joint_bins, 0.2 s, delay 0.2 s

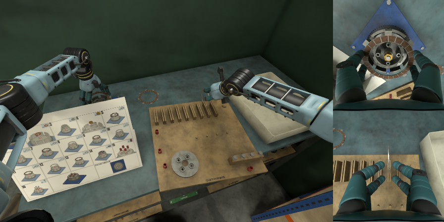R joints 80 28 -95 72 -116 47 -55, 675 -101 148, 55 20 -81, 34 -94 0, 15, tips 19 -15 131, 19 16 131, -19 16 131, -19 -15 131. L joints 76 41 -82 39 -95 81 -19, 591 431 110, 0 -1 -100, 96 -30 0, 100, tips 19 58 132, 19 -58 132, -19 -58 132, -19 58 132. Torso joints 749. Base. Head 10 50. Camera 132 15 645, 64 11 -76, 17 -98 0

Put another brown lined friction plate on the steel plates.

128 128 128 128 128 128 128 34 128 128 128 128 128 128 128 128 128 128 128 128 128 128 128 127 128 128 128 194 128 128 128 128 128 128 128 128 128 128 128 128 128 128 128 128 128 128
